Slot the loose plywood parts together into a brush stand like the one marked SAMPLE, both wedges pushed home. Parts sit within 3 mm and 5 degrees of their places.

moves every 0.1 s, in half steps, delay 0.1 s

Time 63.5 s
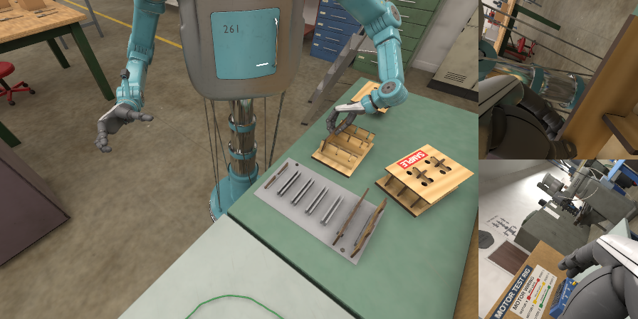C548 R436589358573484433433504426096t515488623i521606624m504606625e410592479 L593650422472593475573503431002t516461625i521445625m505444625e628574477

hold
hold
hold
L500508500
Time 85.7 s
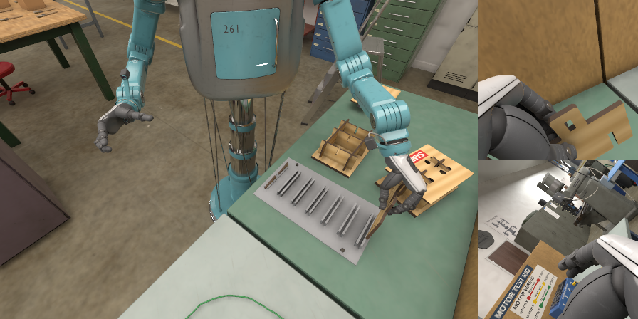C548 R436589358573484433433504426096t515488623i521606624m504606625e410592479 L593628326472591469425500566002t515463624i521446625m504445625e595593431

hold
hold
hold
B500500501
B496502509
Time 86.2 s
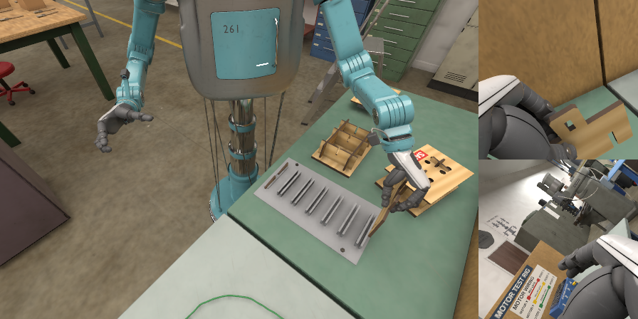C548 R436589358573484433433504426096t515488623i521606624m504606625e410592479 L594626326472591469425500566002t515463624i521446625m504445625e595592430

B488507524
B479512541
L505498508 B472515554
B467517562
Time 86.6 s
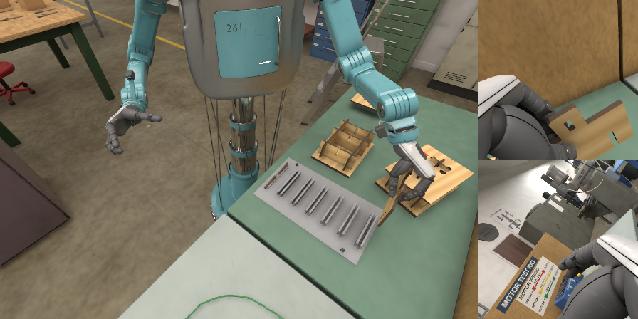C548 R445590358577484439438504421096t515488623i521606624m504606625e411592477 L604626337475591468421500561002t515463624i521446625m504445625e599592441

B466518566
B467517564
B471515557
B477513546
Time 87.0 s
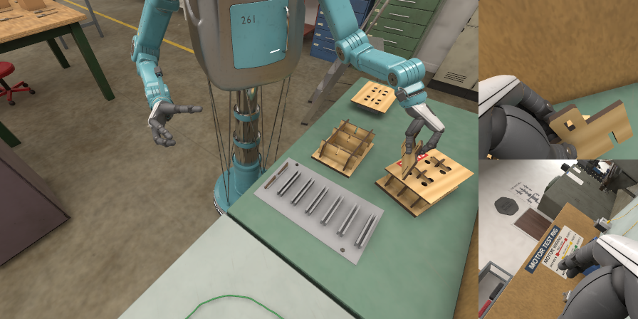C548 R469589364587484453453504412096t515488623i521606624m504606625e415592474 L630626371480591463412500547002t515463624i521446625m504445625e607592476

B484509531
B493504515
hold
L499500494501500498500
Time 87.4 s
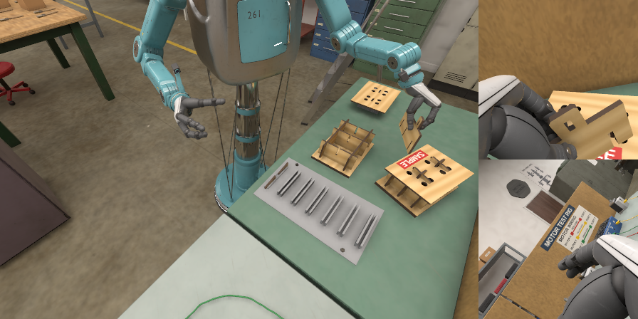C548 R485589371592484464464504407096t515488623i521606624m504606625e418592473 L644626397485591461406500535002t515463624i521446625m504445625e608592495

L500500497
hold
hold
hold
